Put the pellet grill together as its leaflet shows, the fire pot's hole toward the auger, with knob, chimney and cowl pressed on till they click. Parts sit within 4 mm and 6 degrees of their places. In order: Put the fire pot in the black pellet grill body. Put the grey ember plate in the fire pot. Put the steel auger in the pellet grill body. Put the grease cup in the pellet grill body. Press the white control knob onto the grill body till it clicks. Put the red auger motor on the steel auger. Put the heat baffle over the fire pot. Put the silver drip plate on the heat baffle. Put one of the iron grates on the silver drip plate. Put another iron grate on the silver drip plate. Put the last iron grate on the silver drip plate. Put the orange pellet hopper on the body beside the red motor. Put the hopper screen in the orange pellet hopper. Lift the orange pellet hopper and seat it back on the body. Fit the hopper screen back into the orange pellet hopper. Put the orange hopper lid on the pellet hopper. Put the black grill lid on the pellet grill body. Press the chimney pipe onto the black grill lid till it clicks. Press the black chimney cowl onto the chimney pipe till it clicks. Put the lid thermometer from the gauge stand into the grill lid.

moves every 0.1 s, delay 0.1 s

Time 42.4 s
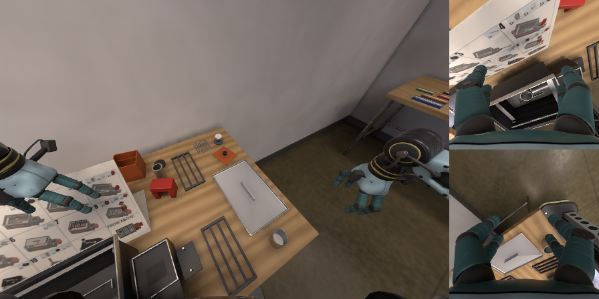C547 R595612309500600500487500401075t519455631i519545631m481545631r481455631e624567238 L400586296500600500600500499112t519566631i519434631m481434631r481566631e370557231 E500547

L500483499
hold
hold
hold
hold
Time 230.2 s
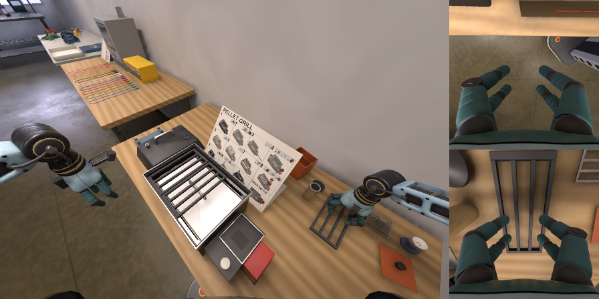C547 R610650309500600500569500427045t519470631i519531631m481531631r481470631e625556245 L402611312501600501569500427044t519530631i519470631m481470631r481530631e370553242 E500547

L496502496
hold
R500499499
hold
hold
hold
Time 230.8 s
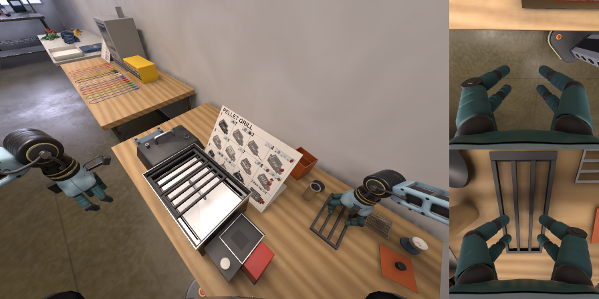C547 R610650309500600500569499428045t519470631i519531631m481531631r481470631e625556245 L401612311500600500569500427044t519530631i519470631m481470631r481530631e370553240 E500547

hold
R499499499 L500500499
hold
L500500500
hold
hold
L500500499
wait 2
R500502499
R500506499
R500514500
R500522500501500501500
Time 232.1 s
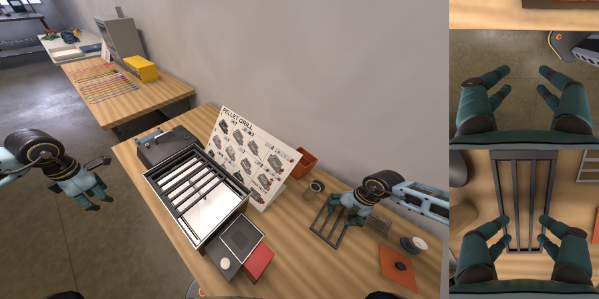C547 R610651309500600500569499428045t519470631i519531631m481531631r481470631e625556246 L401612311500600500569500427044t519530631i519470631m481470631r481530631e370553241 E500547

R500527501
R500527500
R500521499
R500513499
R500506499
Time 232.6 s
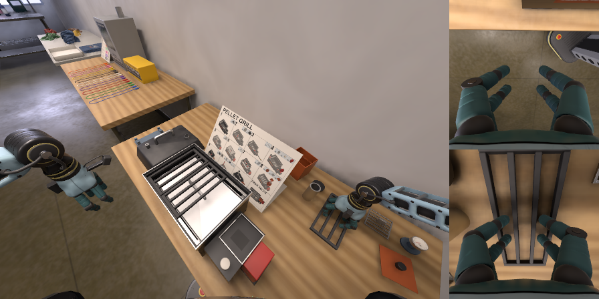C547 R610660309499600500569501428045t519470631i519531631m481531631r481470631e624559250 L401612311500600500569500427044t519530631i519470631m481470631r481530631e369553241 E500547

hold
hold
R500500499
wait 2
Rt500504500i500495500m500495500r500505500
hold
Rt500504500r500505500
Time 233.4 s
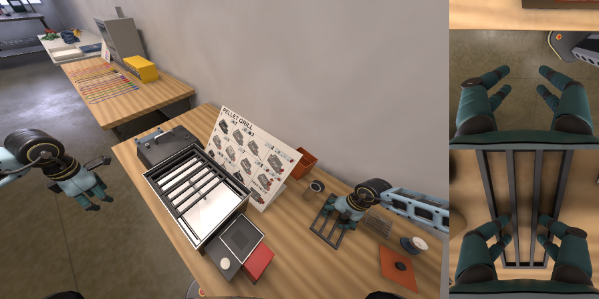C547 R610661309500600500569501428041t519472631i519529631m481529631r481472631e624559250 L401612311500600500569500427044t519530631i519470631m481470631r481530631e370553241 E500547

Rt500504500i500495500m500495500r500505500
Rt500501500i500501500m500501500r500501500
Rt500507498i500488497m500488497r500512497
Rt500515496i500476492m500476492r500524492
Rt500520493i500467486m500467486r500532486
hold
R500498500
R500491499
R500481499
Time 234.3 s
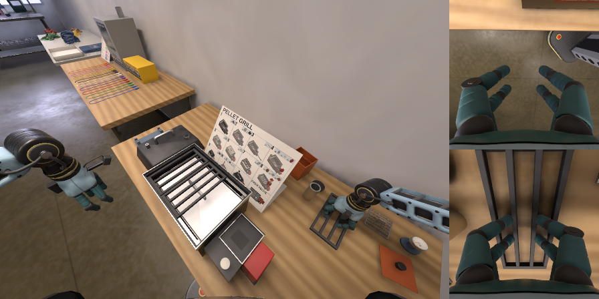C547 R610661309499600500569500428033t519476630i519525631m481525631r481476631e624559250 L401612311500600500569500427044t519530631i519470631m481470631r481530631e369553241 E500547

R500464499
R498447499
R495431499
R488423499
R476422498
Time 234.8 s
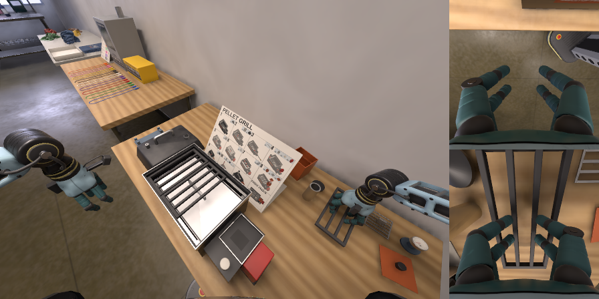C547 R609642309500600501569501427033t519476630i519525631m481525631r481476631e625554241 L401612311500600500569500427044t519530631i519470631m481470631r481530631e369553240 E500547

R463426498
R450432497
R440437497
R433440496
R430441496
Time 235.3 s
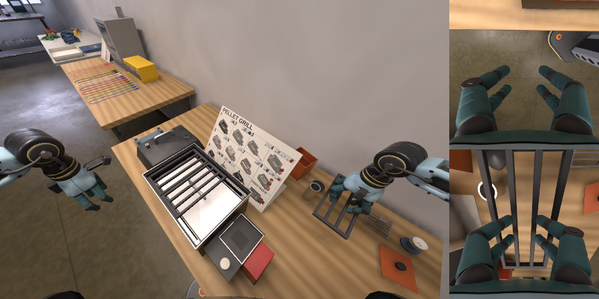C547 R591617309500600501569501427033t519476630i519525631m481525631r481476631e625552240 L401612311500600500569500427044t519530631i519470631m481470631r481530631e369553241 E500547

R429441496e495497541
R429442496e492492549 Le499503501
R429443496e487487556
R429444496e482484561
R428450495e474479565
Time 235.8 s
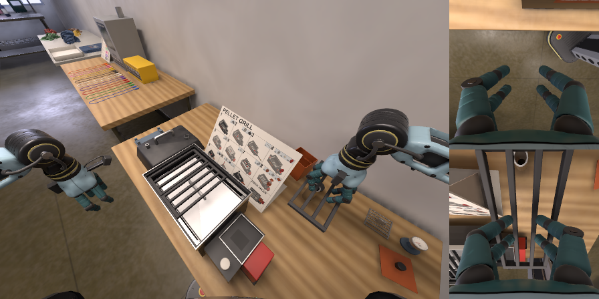C547 R565597309499600501569501427033t519476630i519525631m481525631r481476631e622550258 L401612311500600500569500427044t519530631i519470631m481470631r481530631e369553240 E500547

R425458495e467478567
R421471495e458480569
R417483495e448482569
R413494495e441484566
R411501495e432487562
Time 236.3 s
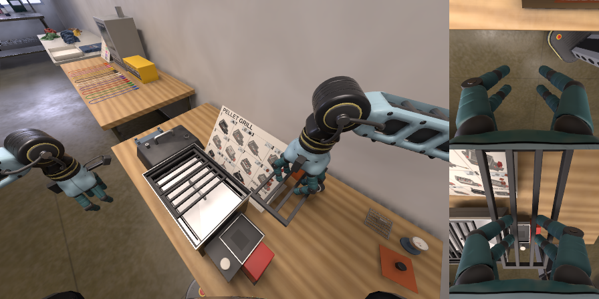C547 R536586308500600500569500427033t519476630i519525631m481525631r481476631e607542283 L401612311500600500569500427044t519530631i519470631m481470631r481530631e370554240 E500547

R410505494e426488555
R410506494
R414510494
R421517495
R435528495
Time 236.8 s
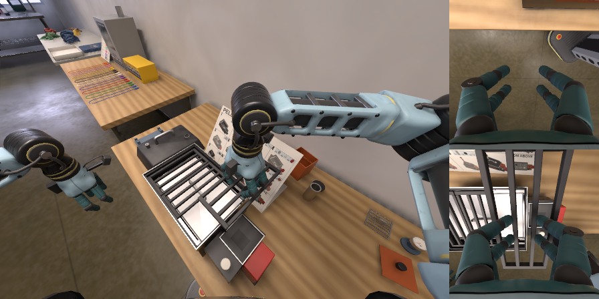C547 R503590307501600500569499428033t519476630i519525631m481525631r481476631e579539302 L401612311500600500569500427044t519530631i519470631m481470631r481530631e370554240 E500547

R452543496
R469551497501500501500
R484553497
R493545498
R498532497
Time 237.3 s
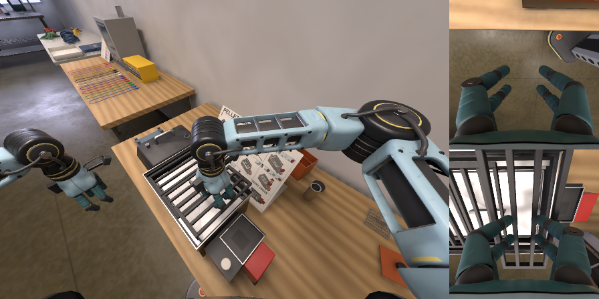C547 R490608307500600500569500427033t519476630i519525631m481525631r481476631e567547306 L401612311500600500569500427044t519530631i519470631m481470631r481530631e370554240 E500547

R500518498
hold
hold
hold
hold
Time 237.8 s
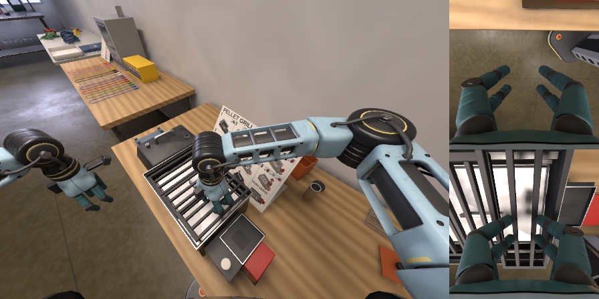C547 R490613307500600500569500428033t519476630i519525631m481525631r481476631e566549306 L401612311500600500569500427044t519530631i519470631m481470631r481530631e370554240 E500547

hold
hold
hold
hold
R502497498
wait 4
R500498499499500501500
R499499499498500503500
R498500499496500505500
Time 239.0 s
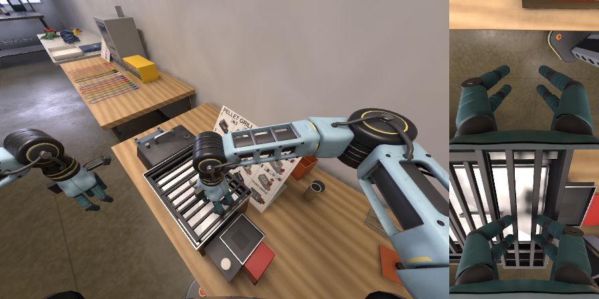C547 R490613306499600500569500428033t519476630i519525631m481525631r481476631e567549306 L401612311500600500569500427044t519530631i519470631m481470631r481530631e370554240 E500547

R499502499495500506500
R500503498495500505500
R501505498
R502505499
R503504499
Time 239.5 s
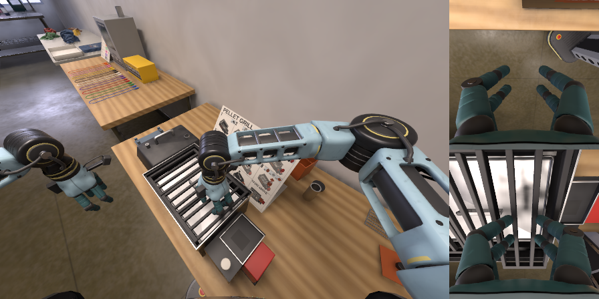C547 R489615306494600494569500428033t519476630i519525631m481525631r481476631e569552306 L401612311500600500569500427044t519530631i519470631m481470631r481530631e370554240 E500547

R505504499
R505504500
R505504500
R503504500
R502505500
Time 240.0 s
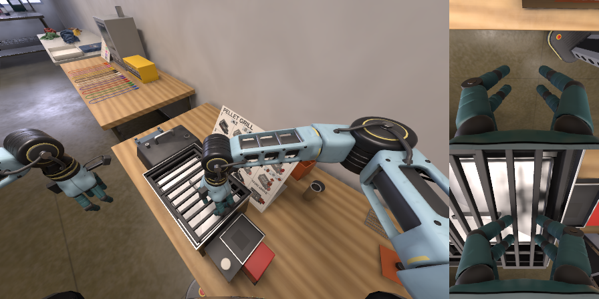C547 R491617307493600494569500428033t519476630i519525631m481525631r481476631e570553305 L401612311500600500569500427044t519530631i519470631m481470631r481530631e370554240 E500547

R501505499501500499500
R501505499502500498500
R500504499504500497500
R500504498504500497500
R500504498504500496500
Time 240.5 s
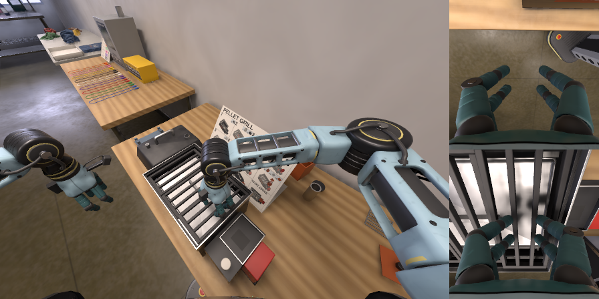C547 R491620307496600497569500428033t519476630i519525631m481525631r481476631e569554306 L401612311500600500569500427044t519530631i519470631m481470631r481530631e370554240 E500547

R500504497504500497500
R500504498
R500503498
hold
hold
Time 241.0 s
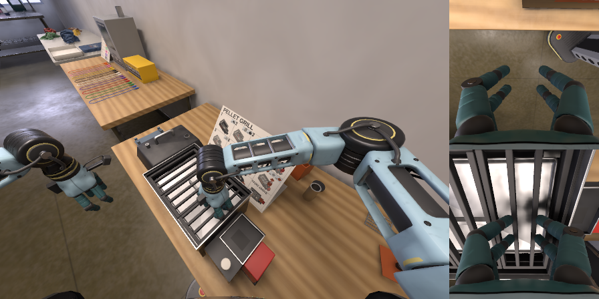C547 R490622306499600500569501428033t519476630i519525631m481525631r481476631e566554306 L401612311500600500569500427044t519530631i519470631m481470631r481530631e370554240 E500547

hold
R501501499t500511497i500482494m500482494r500518494
Rt500501500i500498500m500498500r500502500
Rt500498500i500502500m500502500r500498500
Rt500496500i500504500m500504500r500496500
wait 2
Rt500498500r500498500
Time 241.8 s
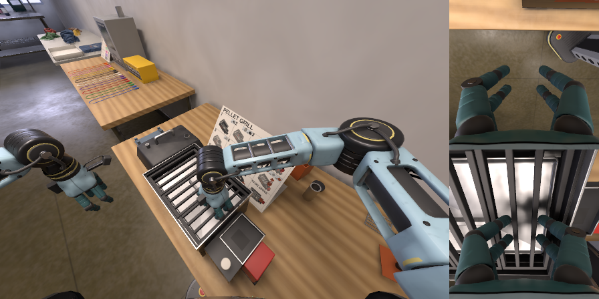C547 R490623307499600500569501428043t519471630i519530631m481530631r481471631e566554306 L401612311500600500569500427044t519530631i519470631m481470631r481530631e370554240 E500547

Rr500498500
R501498498
R501496499m500501500
R501489499t500499501
R501478499
R501472499
R501473498500500499500
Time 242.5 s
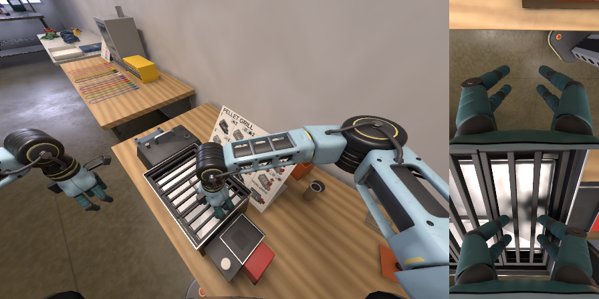C547 R490618306499600500569501428044t519469631i519530631m481530631r481470631e567552306 L401612311500600500569500427044t519530631i519470631m481470631r481530631e370554240 E500547

R501479498
hold
hold
hold
hold
